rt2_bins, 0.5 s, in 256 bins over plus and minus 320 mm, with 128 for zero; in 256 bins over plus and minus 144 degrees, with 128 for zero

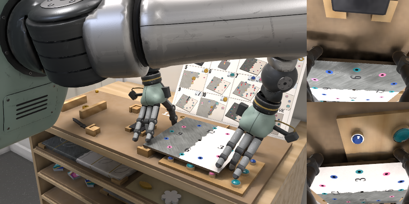R 497 -340 37, 1 27 -96, -100 1 0, 106, tips 0 -63 145, 23 101 131, 0 61 146, -23 102 130. L 498 -84 38, 0 -26 -97, 100 0 0, 106, tips 0 63 145, 23 -103 129, 0 -61 147, -23 -101 131. Base. Camera -210 -577 465, 75 56 -36, 59 -80 -1

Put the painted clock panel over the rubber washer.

0 128 131 129 128 128 128 41 128 128 128 128 128 128 128 128 128 128 128 128 128 125 128 128 128 128 41 128 128 128 128 128 128 128 128 128 128 128 128 128 128 128
